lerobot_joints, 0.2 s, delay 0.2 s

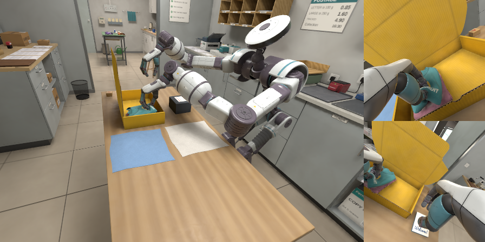R joints 108 59 -49 108 64 -89 39, 779 -330 178, 1 0 -100, 100 1 1, 31, tips 22 32 153, 30 84 155, 6 84 155. L joints 111 21 -68 95 38 -91 64, 860 -55 69, 10 0 -100, -100 -1 -10, 0, tips 20 -51 151, 30 -70 155, 6 -68 153. Torso joints 286. Base. Camera 1065 842 525, -37 -77 -52, -92 39 7
{"right_j1.pos": 108.4, "right_j2.pos": 58.9, "right_j3.pos": -48.7, "right_j4.pos": 108.2, "right_j5.pos": 63.7, "right_j6.pos": -89.3, "right_j7.pos": 39.3, "right_grip.pos": 26, "right_thumb_x.pos": 21.5, "right_thumb_y.pos": 32.4, "right_thumb_z.pos": 153.4, "right_index_x.pos": 29.9, "right_index_y.pos": 83.8, "right_index_z.pos": 154.6, "right_middle_x.pos": 6.0, "right_middle_y.pos": 84.0, "right_middle_z.pos": 154.6, "left_j1.pos": 111.5, "left_j2.pos": 20.8, "left_j3.pos": -67.8, "left_j4.pos": 95.3, "left_j5.pos": 37.9, "left_j6.pos": -90.5, "left_j7.pos": 63.9, "left_grip.pos": 0, "left_thumb_x.pos": 20.3, "left_thumb_y.pos": -50.7, "left_thumb_z.pos": 151.3, "left_index_x.pos": 30.4, "left_index_y.pos": -70.1, "left_index_z.pos": 154.5, "left_middle_x.pos": 5.9, "left_middle_y.pos": -68.4, "left_middle_z.pos": 153.5, "t1.pos": 285.9, "forward.pos": 0.0, "left.pos": 0.0, "turn_left.pos": 0.0}

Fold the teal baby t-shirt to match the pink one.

{"right_j1.pos": 108.4, "right_j2.pos": 58.9, "right_j3.pos": -48.7, "right_j4.pos": 108.1, "right_j5.pos": 63.7, "right_j6.pos": -89.3, "right_j7.pos": 39.2, "right_grip.pos": 26, "right_thumb_x.pos": 21.8, "right_thumb_y.pos": 32.7, "right_thumb_z.pos": 153.4, "right_index_x.pos": 29.9, "right_index_y.pos": 84.0, "right_index_z.pos": 154.6, "right_middle_x.pos": 6.0, "right_middle_y.pos": 84.2, "right_middle_z.pos": 154.6, "left_j1.pos": 110.6, "left_j2.pos": 20.2, "left_j3.pos": -67.5, "left_j4.pos": 93.5, "left_j5.pos": 39.7, "left_j6.pos": -90.7, "left_j7.pos": 62.7, "left_grip.pos": 0, "left_thumb_x.pos": 24.1, "left_thumb_y.pos": -68.8, "left_thumb_z.pos": 144.2, "left_index_x.pos": 29.3, "left_index_y.pos": -54.8, "left_index_z.pos": 148.5, "left_middle_x.pos": 6.2, "left_middle_y.pos": -63.3, "left_middle_z.pos": 151.1, "t1.pos": 285.8, "forward.pos": 0.0, "left.pos": 0.1, "turn_left.pos": 0.0}
